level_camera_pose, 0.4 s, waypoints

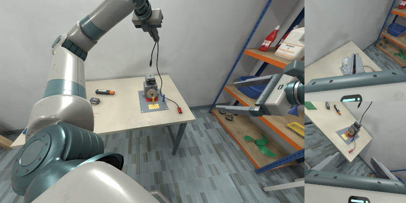R 319 270 333, -28 64 71, 68 -40 62, 128. L 24 128 684, 32 66 68, 92 -6 -38, 5. Camera 645, 0 67 74, 100 0 0
R580568333472564571568460562128 L506532421532566568592494462005

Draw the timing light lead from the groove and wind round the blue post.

L530511417540566564587495450000
